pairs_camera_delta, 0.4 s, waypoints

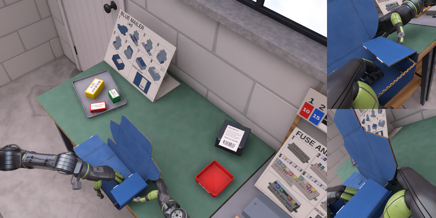R -86 298 1180, -88 4 48, 32 -69 65, 96, tips 16 -8 123, 21 106 124, 4 106 125, -12 107 122, -28 103 103. L -203 325 1213, 22 81 54, -92 36 -15, 66, tips 14 -4 124, 21 -86 126, 4 -85 125, -11 -80 121, -27 -83 110. Base. Camera 2012, 0 -64 -77

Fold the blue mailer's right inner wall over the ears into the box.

R: position x=+1 y=-1 z=+1 rotation rx=-0.1 ry=-0.7 rz=-0.9 grip=-1 thumb thumb_x=+0 thumb_y=+0 thumb_z=+1 index index_x=+0 index_y=+4 index_z=-1 middle middle_x=+0 middle_y=+0 middle_z=+0 ring ring_x=+0 ring_y=-1 ring_z=+0 little little_x=+0 little_y=+1 little_z=-1 | L: position x=+2 y=+5 z=+3 rotation rx=-0.1 ry=-2.2 rz=-1.0 grip=-2 thumb thumb_x=+1 thumb_y=-2 thumb_z=+0 index index_x=+0 index_y=+1 index_z=+0 middle middle_x=+0 middle_y=+0 middle_z=+0 ring ring_x=-1 ring_y=+0 ring_z=+1 little little_x=+0 little_y=+0 little_z=+0 | base forward=+0 left=+0 turn_left=+0.0
